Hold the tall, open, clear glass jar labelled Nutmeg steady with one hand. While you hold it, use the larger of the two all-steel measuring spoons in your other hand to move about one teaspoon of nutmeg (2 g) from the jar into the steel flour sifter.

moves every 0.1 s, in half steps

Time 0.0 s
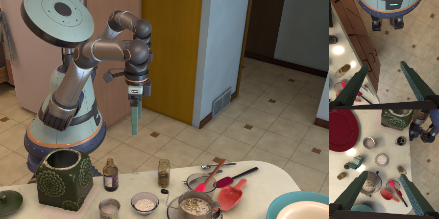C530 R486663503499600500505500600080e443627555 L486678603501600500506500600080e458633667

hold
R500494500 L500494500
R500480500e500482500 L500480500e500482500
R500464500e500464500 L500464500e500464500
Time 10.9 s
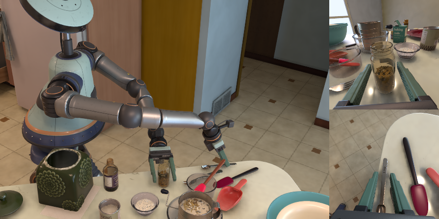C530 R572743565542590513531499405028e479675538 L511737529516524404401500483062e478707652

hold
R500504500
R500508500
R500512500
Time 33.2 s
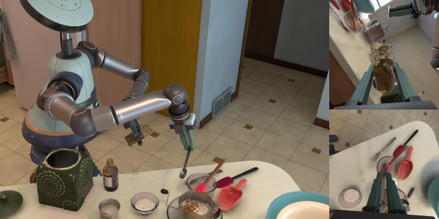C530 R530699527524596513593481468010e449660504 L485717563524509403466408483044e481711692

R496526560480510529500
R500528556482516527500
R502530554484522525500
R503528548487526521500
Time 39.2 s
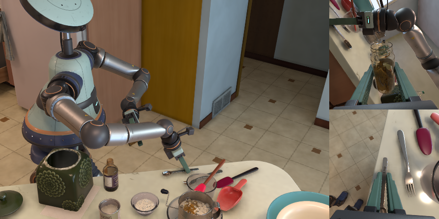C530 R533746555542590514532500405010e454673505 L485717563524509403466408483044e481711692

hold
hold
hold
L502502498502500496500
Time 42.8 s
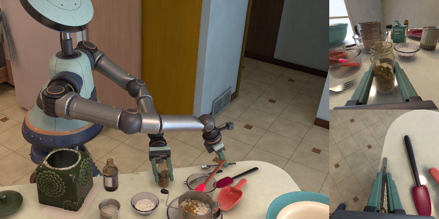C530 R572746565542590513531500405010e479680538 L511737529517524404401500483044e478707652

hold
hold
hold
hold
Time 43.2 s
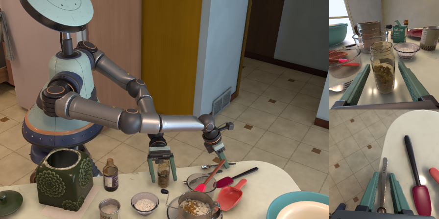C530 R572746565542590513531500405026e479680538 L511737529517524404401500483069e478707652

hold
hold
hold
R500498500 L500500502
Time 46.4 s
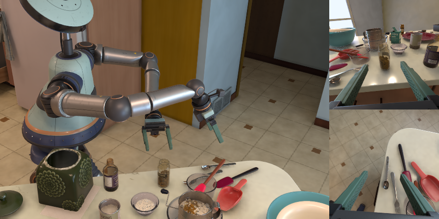C530 R559711566542590513531499405080e471660526 L506724560517524404402500482080e490686684

hold
hold
hold
hold
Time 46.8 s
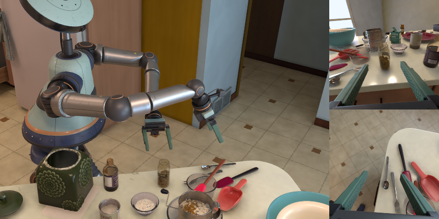C530 R559711566542590513531499405080e471660526 L506724560517524404402500482080e490686684

hold
hold
hold
hold
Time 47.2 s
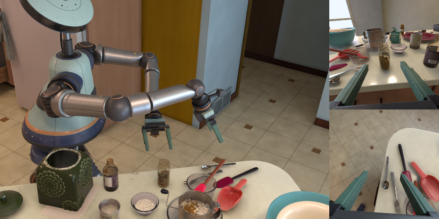C530 R559711566542590513531499405080e471660526 L506724560517524404402500482080e490686684

done
